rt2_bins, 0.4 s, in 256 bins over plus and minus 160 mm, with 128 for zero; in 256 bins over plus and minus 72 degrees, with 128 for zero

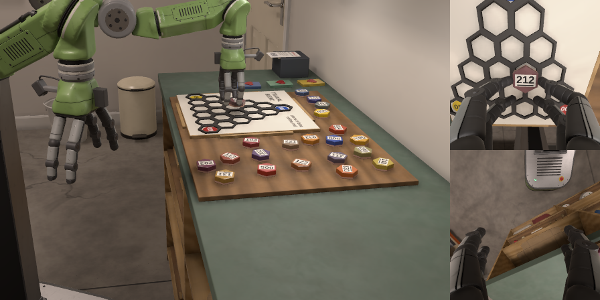R 393 -237 147, 0 0 -100, 0 100 0, 126, tips 18 -74 147, 18 74 147, -18 74 147, -18 -74 147. L 468 407 69, 0 0 -100, 48 -88 0, 39, tips 18 28 146, 18 -27 146, -18 -23 145, -18 23 145. Base. Camera 902 -1003 554, -28 87 -40, 95 31 2

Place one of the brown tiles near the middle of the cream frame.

0 128 128 128 128 128 128 0 128 128 128 128 128 128 128 128 128 128 128 128 128 128 124 128 128 128 207 128 128 128 128 128 128 128 128 128 128 128 128 128 128 128
